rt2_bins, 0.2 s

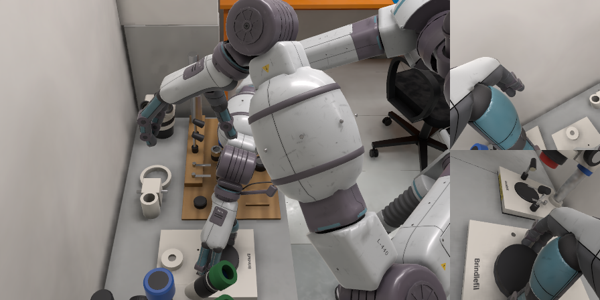R 628 245 896, 0 1 -100, 50 86 1, 87, tips 22 3 153, 34 112 155, 9 111 154. L 675 267 1347, 0 0 -100, -100 0 0, 119, tips 22 14 152, 30 -130 154, 6 -130 154. Base. Camera 618 868 1893, 0 -71 -70, -100 1 0

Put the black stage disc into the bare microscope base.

0 128 128 125 128 128 128 99 128 128 128 128 128 128 128 128 128 128 128 128 128 128 128 0 128 128 128 128 128 128 128 128 128 128 128 128
